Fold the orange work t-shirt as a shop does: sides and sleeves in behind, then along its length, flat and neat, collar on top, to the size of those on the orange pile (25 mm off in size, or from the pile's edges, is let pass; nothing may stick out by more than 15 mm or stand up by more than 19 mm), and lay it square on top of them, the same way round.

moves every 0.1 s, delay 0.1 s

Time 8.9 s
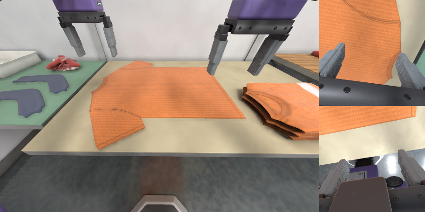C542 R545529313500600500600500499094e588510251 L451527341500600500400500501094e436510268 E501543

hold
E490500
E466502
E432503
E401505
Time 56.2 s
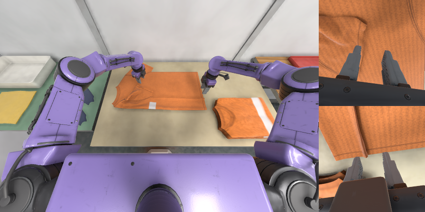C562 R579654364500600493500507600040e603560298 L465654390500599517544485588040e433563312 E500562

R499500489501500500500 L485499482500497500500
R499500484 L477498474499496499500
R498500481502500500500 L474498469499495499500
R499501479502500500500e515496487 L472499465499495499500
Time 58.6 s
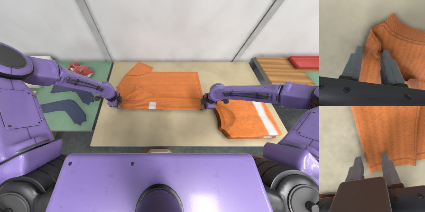C562 R577670338500600508500492600035e617559285 L428670342500600509502491600035e406543300 E500562

L500504499
L500501500500499500500
hold
L500500500
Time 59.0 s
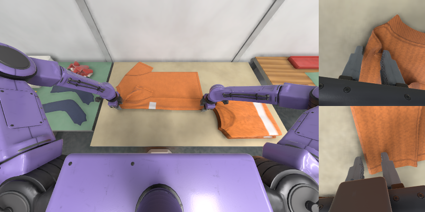C562 R578671338500600509501491600035e617560285 L428671342500600509500491600035e407544301 E500562

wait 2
R500502500 L500502498
R500504500 L500504497
R500506499e501506500 L500506496
R501506499e501506500 L500506497
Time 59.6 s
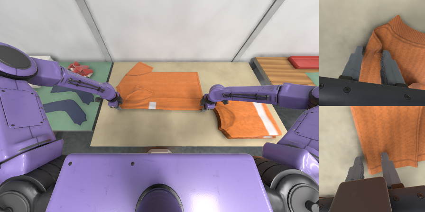C562 R578672338500600509500491600035e617560286 L428672342500600509500491600035e407544301 E500562

R501506500 L500506498
R501506500 L500506499
R500505500 L500505499
R500503500500500500496 L500504499500500500496
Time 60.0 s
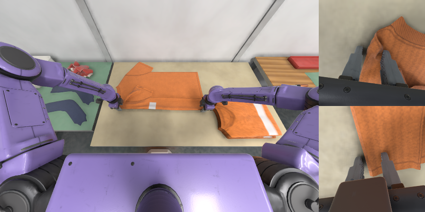C562 R578674338500600509500491600035e617562286 L428674341500600509500491600035e408545302 E500562

R500503501 L500503500
R500503502499500500496 L499503501499500500496
R500502503 L499503502
R500503503499500500496 L499503503499500500496
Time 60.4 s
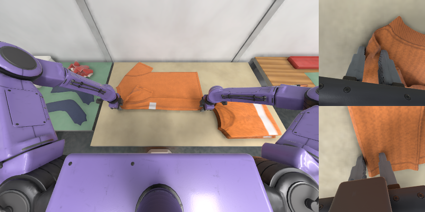C561 R578674339500600509500491600027e617562287 L428674342500600509500491600027e408545303 E500562

R500503503 L500503503
R500503503500500500496 L500504503499500500496
R500503504 L500504503
R500503504500500500496 L500504503499500501496
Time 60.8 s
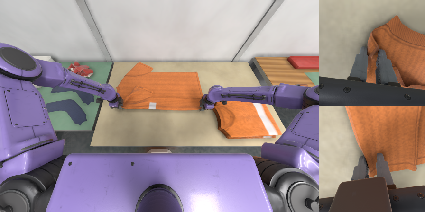C561 R578674339500600509500491600020e616562287 L428674343500600509500491600019e407546303 E500562

R500503504 L500504504
R500503503499500500496 L499504504499500501495
R501503504 L499504504
R501503504499500500497 L499504503499500500497
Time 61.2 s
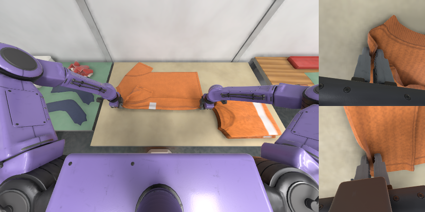C561 R577674340500600509500491600012e616562288 L428673344500600509500491600012e407546303 E500562

R500503504 L499504504
R500503504499500500497 L500504504500500500497
hold
L500504502500500500503
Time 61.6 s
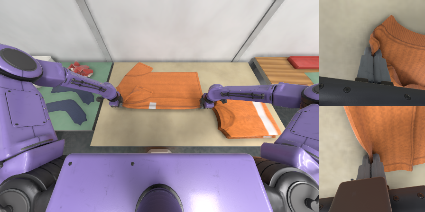C561 R578674341500600509500491600006e615562288 L428673345500600509500491600005e407547303 E500562

R500504501500500500500
L499504501499500500495
hold
hold
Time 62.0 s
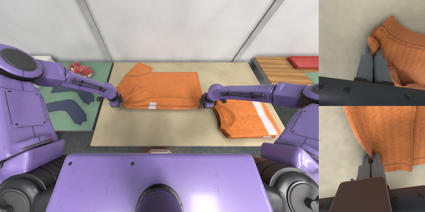C561 R578674342500600509500491600006e616562288 L428673345500600509500491600004e407547303 E500562

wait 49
R500503501
R500502500 L499503500
R501501499 L499502499
R501500498499500500490 L499501497
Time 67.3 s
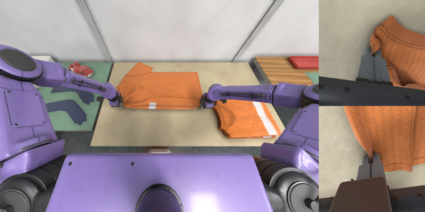C561 R578673341500600509500491600006e616562288 L428673345500600509500491600004e407547302 E500562

R500499497 L499500496
R500499495 L499499494
R500498493 L499499493
R501498492 L499498492
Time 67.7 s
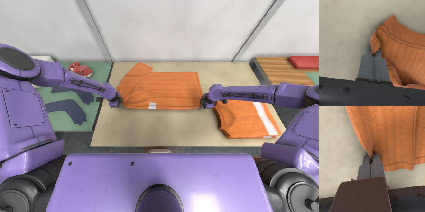C562 R578673339500600509500491600004e616561286 L428673343500600509500491600004e407545302 E500562

R501497491 L499498491499500500500
R500498490499500500500 L500497490e498496497
R500498488 L500498488e499495497
R500498487 L499498487e500494497
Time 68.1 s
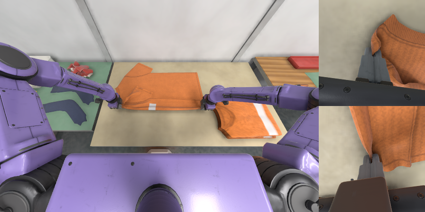C562 R578672336500600508500492600004e618560284 L428672339500600508500492600004e407543301 E500562

R501498485 L499498485e502493498
R500498484499500500500 L499498484499500500500
R501499482 L500499482
R500499481 L500499481
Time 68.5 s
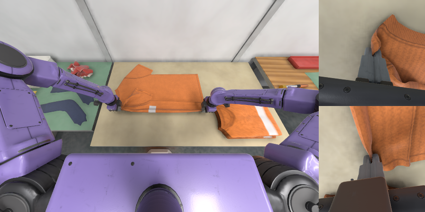C562 R578671331500600508500492600004e620560281 L427671334500600507500493600004e407541300 E500562

R500499480499500500500e508502488 L500499480
R501500478e509503486 L499499478
R501500477e510504484 L499499477499500500500
R500500476499500500500e509503485 L499499476
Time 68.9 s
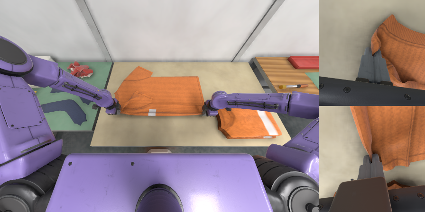C562 R578671324500600507500493600004e623560276 L427671327500600507500493600004e411537300 E500562

R500500475e509503484 L500500475
R500500475e509504483 L500501474e544489509
R501500475e510505482 L500501473499500501500e572492512
R500501475499500500500e510506481 L500501472e584497511
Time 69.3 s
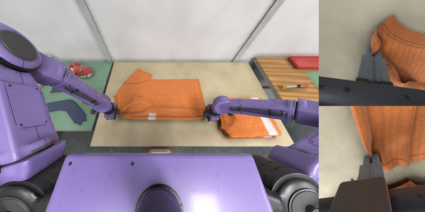C562 R578671316500600506500494600004e627562270 L428671319501600506500494600004e425533302 E500562

R501501474 L500500474499500501500e574503507
R500501474 L499501475e554506503
R500501474 L499501475e539507501
R499501475 L498501474e530508500
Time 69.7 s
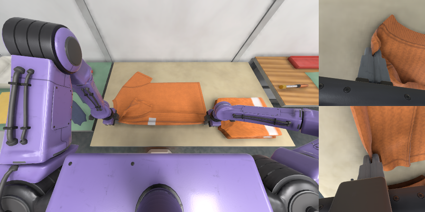C562 R578671307500600506501494600004e630565263 L427671310500600505500495600004e446535304 E500562

R500501475499500499500 L498501475e521506500
R500501476 L499501476499500500500e512505500
R501501477499500500500 L500501477e505504500
R500501477 L500501477e501503501
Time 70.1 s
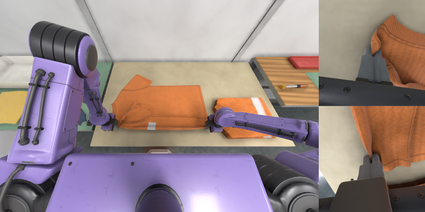C562 R578671299500600505501495600004e632569253 L427671302500600505500495600004e451536304 E500562

R499501478 L499501478e498503502
R499501479 L499501479e497503502
R500501481 L500501481e498504502
R500501482499500500500 L500501482e500504502
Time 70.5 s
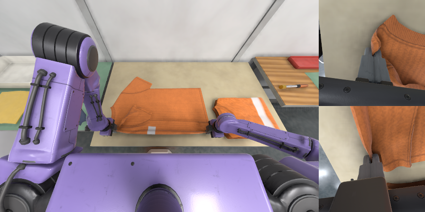C562 R578672292500600505500495600004e633578239 L427672295500600505500495600004e451537304 E500562

R501501484 L500501483499500500500e500504502
R501501485 L500501485e500504502
R500501486499500499500 L500501486e498504502
R501500488 L500501488e498503502
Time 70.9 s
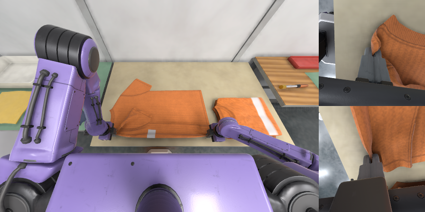C562 R578672287500600504500496600004e632583230 L427672290500600504500496600004e451538305 E500562

L500501492e498502501
hold
R500501499
hold
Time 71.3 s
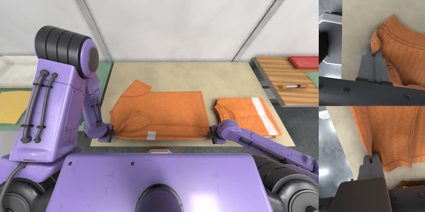C562 R578672285500600504500496600004e631584227 L427672288500600504500496600004e450538305 E500562

hold
hold
R500499498499500500514 L499500498499500500514
R500499496498500500519 L499500495497500500519
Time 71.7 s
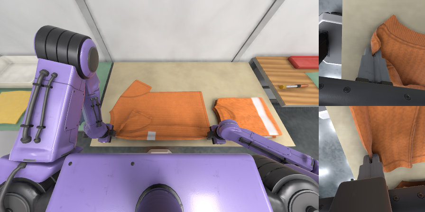C562 R578672285500600503500497600018e631584227 L427672288500600504500496600013e450538305 E500562

R500498493496500500500 L499499493496500500500
R500498492495500500509 L500499492495500500509
R500498490494500500500 L500498491495500500500
R499499489494500500508 L500498490494500500508
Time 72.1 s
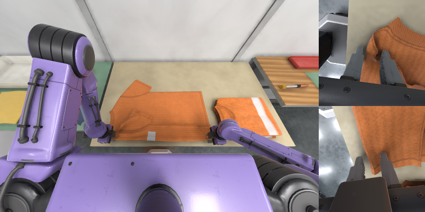C562 R578671282500600499500501600032e631583227 L427671285500600499500501600032e448537305 E500562

R500499488494500500500 L500498488494500500500
R500498487494500500500 L500499487494500500500
R500498487493500500500 L500498486493500500500
R500497487492500500500 L500497487492500500500
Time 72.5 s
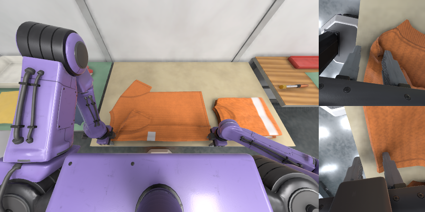C562 R578671278500600491500509600040e632583227 L427671281500600491500509600040e444536305 E500562

R500494490491500500500 L500494489491500500500
R500490493491500500500 L500490494491500500500
R500483499492500500500 L500484500492500500500
R499478506493500500500 L500478507493500500500
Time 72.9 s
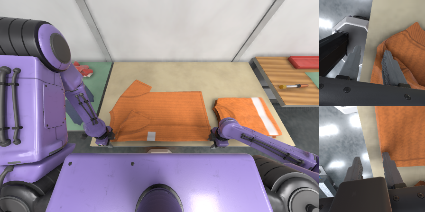C562 R578668276500598482500518598040e632581230 L427668278500598482500518598040e433531302 E500562

R499475516496500500500 L499475516
R500474525500500500500 L500474525500500500500
R500477534504500500500 L500478534505500500500
R501482539508500500500 L500482538508500500500
